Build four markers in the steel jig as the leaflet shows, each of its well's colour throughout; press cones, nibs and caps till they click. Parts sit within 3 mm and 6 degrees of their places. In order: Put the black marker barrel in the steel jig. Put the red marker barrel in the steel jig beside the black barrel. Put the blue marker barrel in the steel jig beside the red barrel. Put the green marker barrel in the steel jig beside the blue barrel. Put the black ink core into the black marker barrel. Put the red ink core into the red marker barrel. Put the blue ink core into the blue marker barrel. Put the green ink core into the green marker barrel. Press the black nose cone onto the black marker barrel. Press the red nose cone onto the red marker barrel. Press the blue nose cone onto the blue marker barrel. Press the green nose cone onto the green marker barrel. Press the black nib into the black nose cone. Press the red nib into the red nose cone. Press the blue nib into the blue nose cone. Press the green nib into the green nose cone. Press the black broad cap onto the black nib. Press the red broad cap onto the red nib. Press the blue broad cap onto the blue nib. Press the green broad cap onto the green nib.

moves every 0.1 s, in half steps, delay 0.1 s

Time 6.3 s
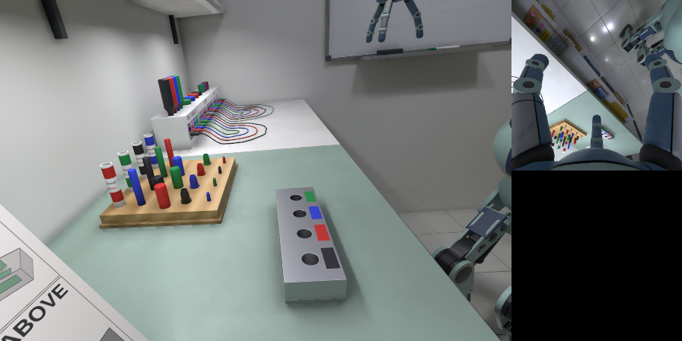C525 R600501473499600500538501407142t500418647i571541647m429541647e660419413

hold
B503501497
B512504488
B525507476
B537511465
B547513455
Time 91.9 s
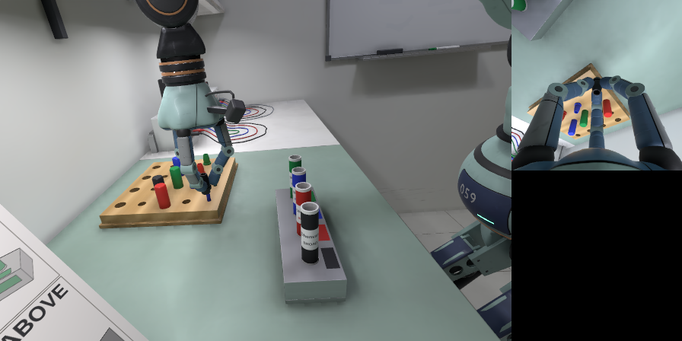C525 R476545347500600500408499460011t500487647i512507646m489506647e557454363

R556470450502462499500
R556470450500464500500t500507497i493496497m508494496
R557468448499464498500i493496496
R560466444499464498500t500507496i491495495m509494495
R564466440499464498500t500507497i492495496m509494495
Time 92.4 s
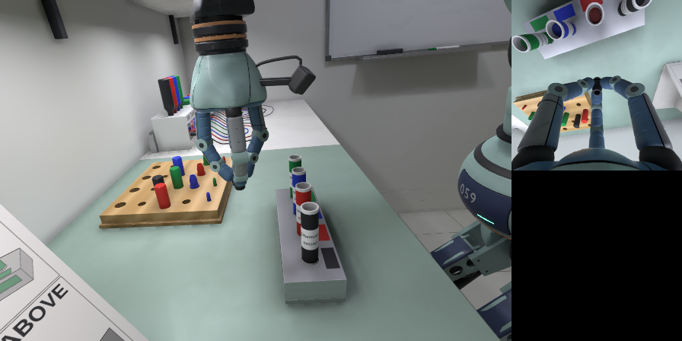C525 R492537333499600500428500431011t500487647i512507647m489507647e568442358

R568464438499468498500
R567466441499476498500t500508496i491495495m511493494
R552476452499486498500t500509496i490494495
R535488467t500510495i489494494m512493493
R518498482t500508496i491495495m510494494
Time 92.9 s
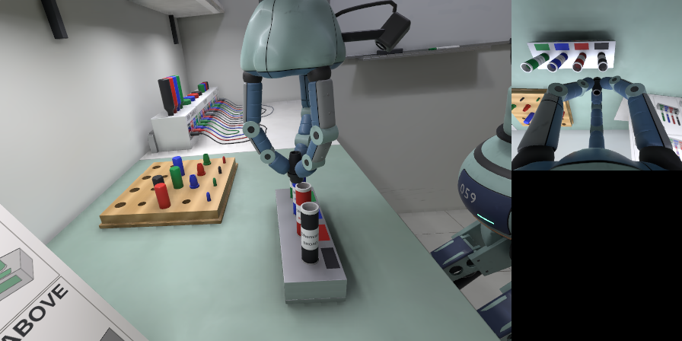C525 R509528317500600500447500415011t500487647i512507646m489506647e580433356

R505504496t500507497i493496496m509494495
Ri493495496
hold
hold
hold
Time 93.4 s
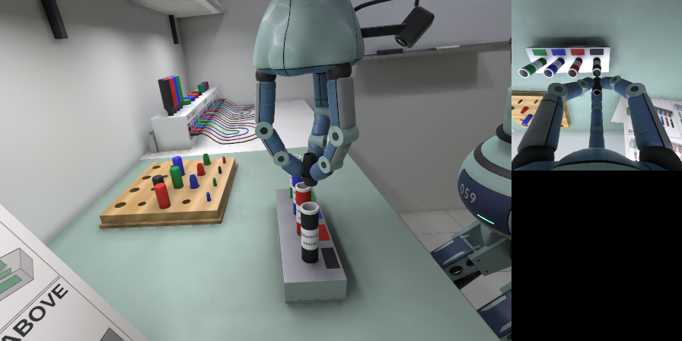C525 R511528315500600500448500415011t500487647i512507646m489506647e581433355

hold
R500518500504500503500
R500536500507500505500
R500534500
R500524500
R498518501
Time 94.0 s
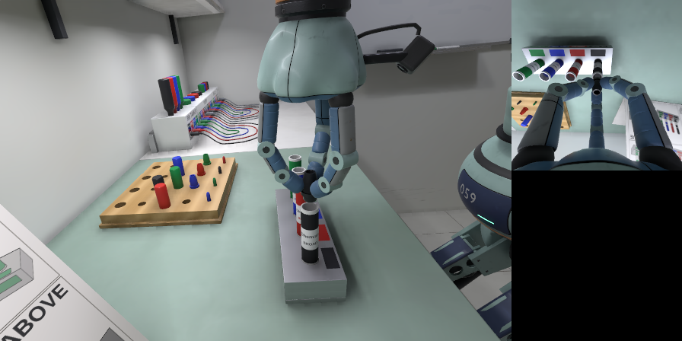C525 R511533315498600503448501415011t500487647i512507646m489506647e579434354

R500518500
R500518500
R500518500
R500522500
R501526502t500508496i491496496m510494495
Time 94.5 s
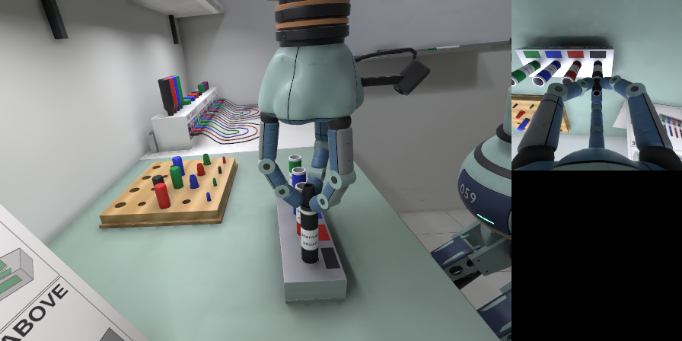C525 R511538315498600503448501415011t500487647i512507646m489506647e578435353

Rt500509496i490494495m511494494
R501520502i489494495m512493494
R500510500t500509496
R500500500
R500500500
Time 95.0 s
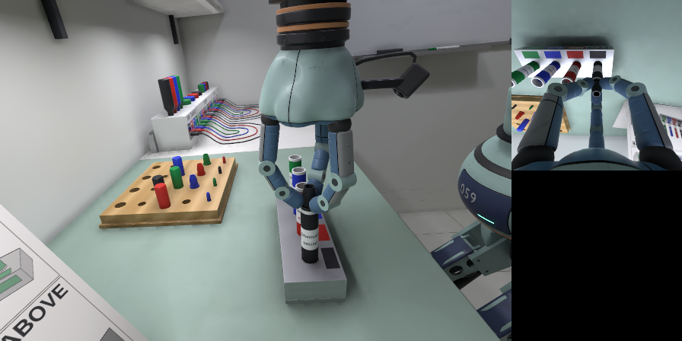C525 R511538315497600502447501415010t500487647i512506645m489506646e578435353

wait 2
R500500500t500505498i494497498m506496497
Rt500501500i499500500m501500500
Rt500498500i502501500m498501500
Rt500496500i503502500m496502500
R502498499t500489499i509505499m490506499
R502492499t500488499i511506500m489507499
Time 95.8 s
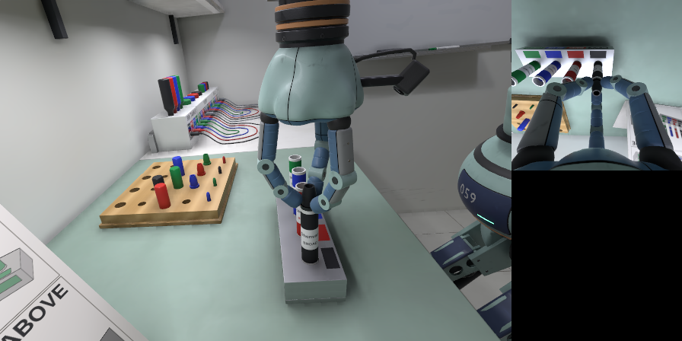C525 R511538315498600503447501415015t500484647i514508646m487507647e578435353

R499470503500496500500t500492500i507504501m492505500
R494448510500492500500t500498500i503502501
R481444534500490500500
R464452558499486498500
R452482575499482498500
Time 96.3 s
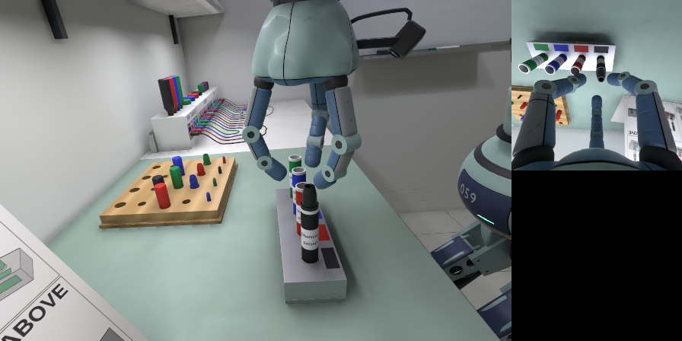C525 R509529318497600503452501412037t500474647i523513647m477513646e581433356

R448512581499480498500
R446524582500478500500
R446526584500476500500
R446528584500476500500
R446528584500476500500
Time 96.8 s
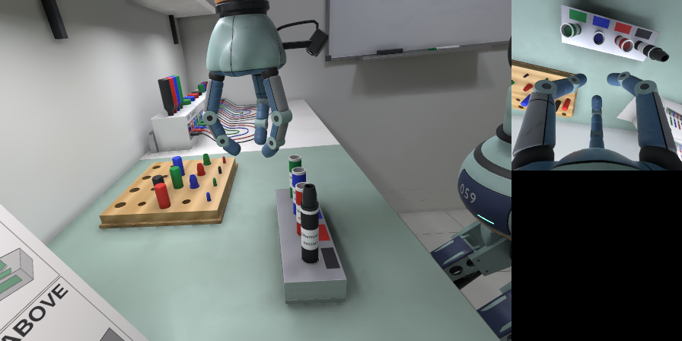C525 R495530340499600501470501405037t500474647i523513647m477513647e574436362

R447528584500478500500
R447526584500478500500
R447526584500478500500
R447526584500480500500
R446528584500482500500
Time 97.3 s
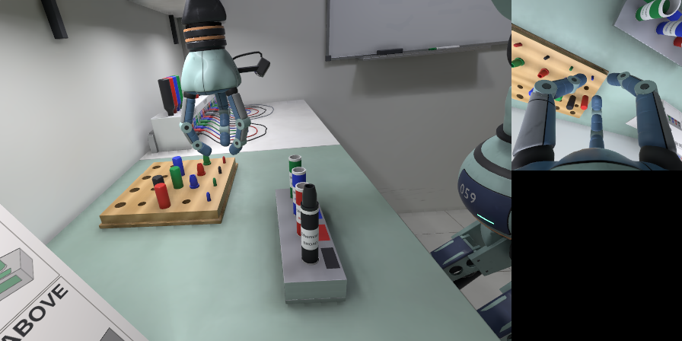C525 R481537363500600500492500400037t500474647i523513647m477513647e562446370

R446528584500484500500
R448528581501488502500
R452526575501492502500
R463522556
R477520536
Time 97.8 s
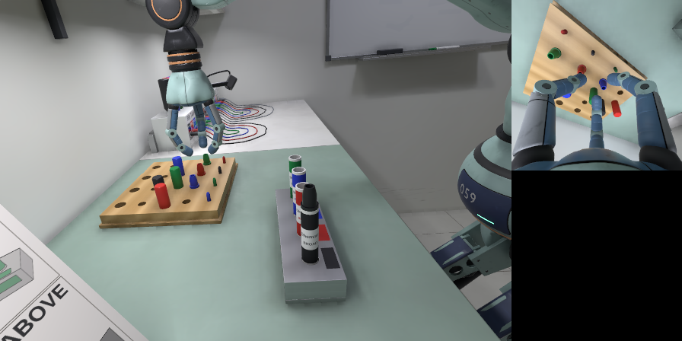C525 R466544386500600500505500400037t500474647i523513647m477513647e550462380

R491514518
R498508505
hold
R499502498500498500500
hold
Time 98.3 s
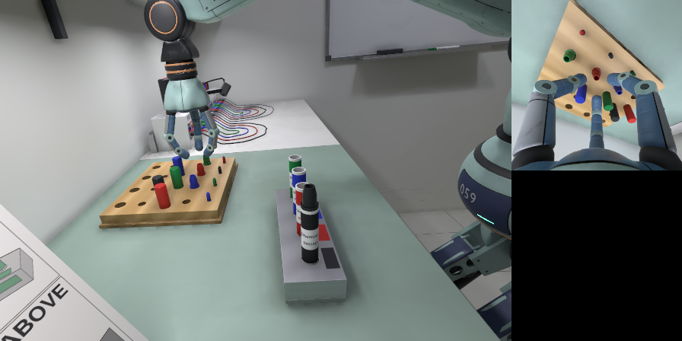C525 R463548391500600500505500400037t500474647i523513647m477513647e548467382

R500500500
hold
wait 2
R500516500t500505500i495498500m504498500
R500534500
R500540500t500505500i495497500m504497500
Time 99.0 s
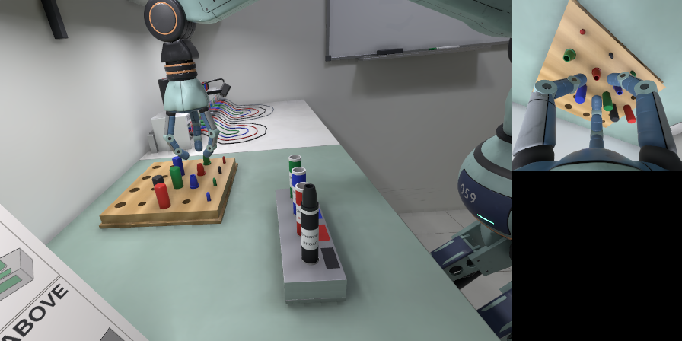C525 R463549391500600500506500400035t500475647i522513647m478513647e548468382

R500538500t500505500i495497500m504497500
R500530500t500505500i495497500m504497500
R500520500t500505500i495497500m504498500
R500510500t500505500i495497500m505498500
Rt500505500i495497500m505498500
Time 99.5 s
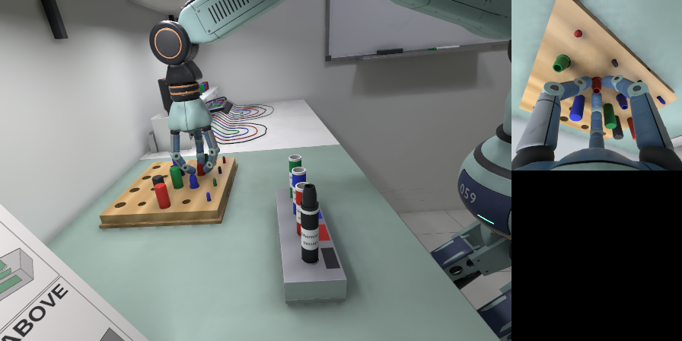C525 R463558391500600500506500400019t500484647i514509647m484509647e546471382

Rt500505500i495497500m505497500
Rt500501500i498499499m501499500
Rt500504498i494496496m505497497
R500498500t500507495i490494493m509495494
R500486500t500510495i488493493m512493493
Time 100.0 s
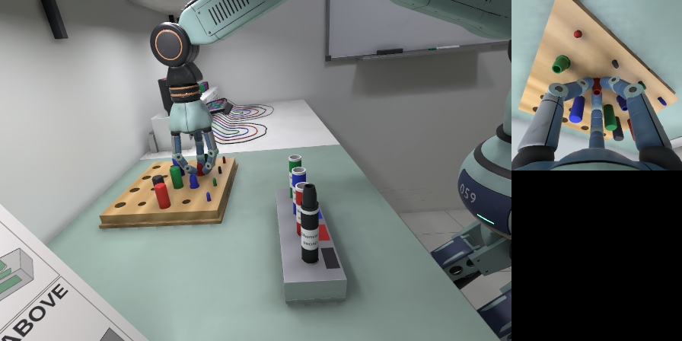C525 R463558391500600500506500400013t500486648i512507648m487508648e546471382

R503474496500502500500m511494494
R518466478500506500500t500506497i492495496m507496496
R535466454500510500500
R549462436500516500500m508496496
R560462422502522499500t500507497
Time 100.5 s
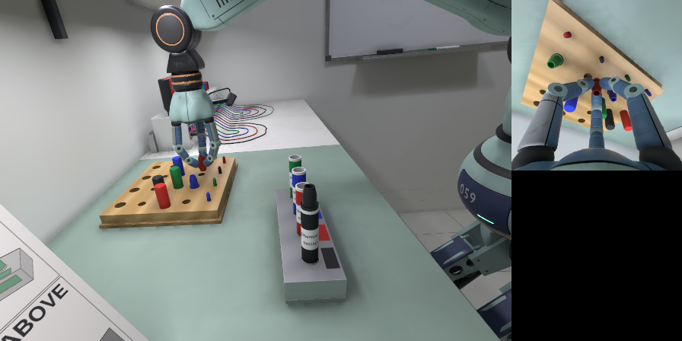C525 R467552386499600500502500400011t500487646i511507647m487507646e550463380

R564464417501526497500t500508497i491494495m509495496
R563466418499528498500t500508496i490493494m510495495
R561466419499530498500t500509496i489492494
R563464418499530498500m511494494
R563464418499530498500
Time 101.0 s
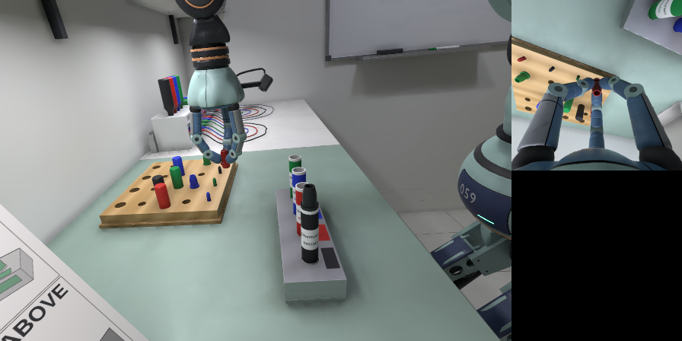C525 R484542364500600501477500403011t500487646i511507647m487507646e563445370

R563464418499528498500
R563464418499526498500
R563466418499524498500
R560466422499518498500
R557468425500514500500
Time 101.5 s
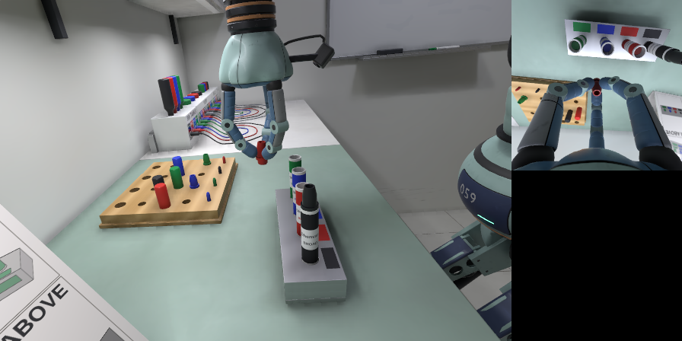C525 R501532341500600500453500412011t500487647i511506647m488507646e577434364

R544480441500508500500
R529492459t500507496i491494494m509495495
R515500480t500507497i492494495m508496496
R504504494t500506497i493494496m507496497
R500504500499500498500
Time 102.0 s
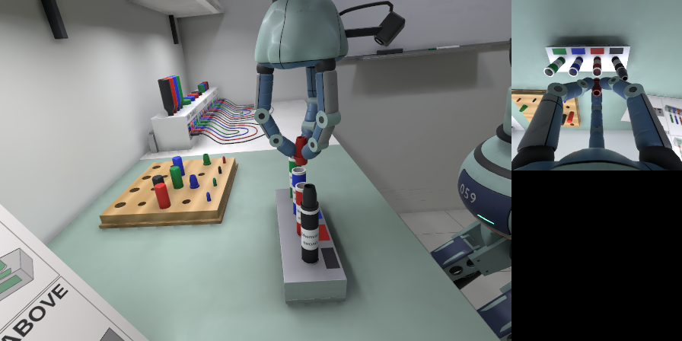C525 R512528327499600501447500415011t500487646i511506647m488507646e584430360

hold
hold
hold
hold
R499518503498500501500
R499534503
